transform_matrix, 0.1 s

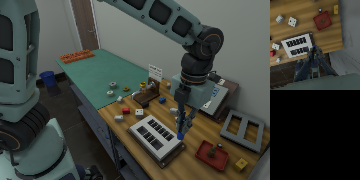R 440 -228 192, 0 0 -100, 2 -100 0, 8. Base. Camera 130 -399 560, 48 68 -55, 80 -60 -4
matrix: 1.000 0.018 0.003 0.440 0.018 -1.000 -0.005 -0.228 0.003 0.005 -1.000 0.192; gripper: 0.008
base: 0.000 0.000 0.000

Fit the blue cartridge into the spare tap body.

matrix: 1.000 0.009 0.003 0.458 0.009 -1.000 -0.005 -0.182 0.003 0.005 -1.000 0.201; gripper: 0.000
